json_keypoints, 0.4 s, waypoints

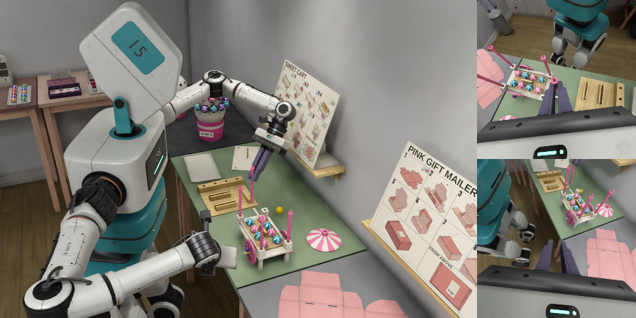R 346 -200 212, 3 64 -76, 100 -4 0, 20. L 410 236 200, -40 -47 -79, -77 64 1, 8. Base. Camera 481 -1050 1054, -8 85 -52, 99 10 1
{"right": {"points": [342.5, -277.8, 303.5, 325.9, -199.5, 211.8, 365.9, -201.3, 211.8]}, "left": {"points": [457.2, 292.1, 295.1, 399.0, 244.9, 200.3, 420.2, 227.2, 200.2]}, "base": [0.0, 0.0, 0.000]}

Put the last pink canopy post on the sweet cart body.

{"right": {"points": [342.9, -278.0, 303.6, 326.3, -199.7, 212.0, 366.3, -201.5, 212.0]}, "left": {"points": [486.3, 270.0, 304.6, 446.9, 207.4, 209.6, 465.1, 199.1, 209.7]}, "base": [-0.1, 0.0, 0.000]}
